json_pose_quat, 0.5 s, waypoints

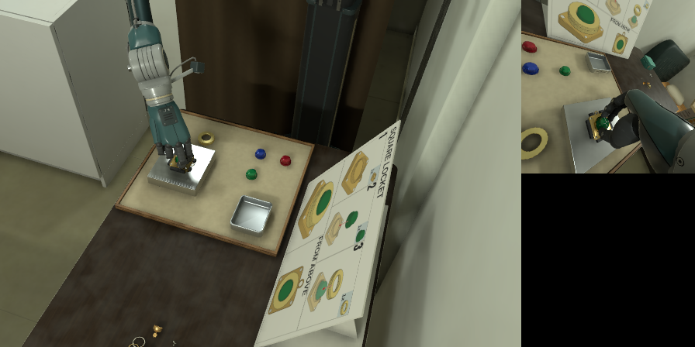R 548 -128 61, 0 -1 -100, 61 79 0, 18, tips 15 30 124, 24 62 126, 7 64 126, -9 41 58, -21 40 52. Base. Camera 1158 337 901, -59 -25 -77, -44 90 4
{"arm": {"position": [0.548, -0.128, 0.061], "rotation": [0.002, 0.323, 0.946, -0.003], "gripper": 0.018, "thumb": [0.015, 0.030, 0.124], "index": [0.024, 0.062, 0.126], "middle": [0.007, 0.064, 0.126], "ring": [-0.009, 0.041, 0.058], "little": [-0.021, 0.040, 0.052]}, "base": [0.000, 0.000, 0.000]}

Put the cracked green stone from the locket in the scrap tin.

{"arm": {"position": [0.556, -0.094, 0.090], "rotation": [0.001, 0.340, 0.940, -0.004], "gripper": 0.002, "thumb": [0.016, 0.038, 0.123], "index": [0.023, 0.058, 0.125], "middle": [0.006, 0.059, 0.124], "ring": [-0.010, 0.042, 0.057], "little": [-0.021, 0.041, 0.052]}}
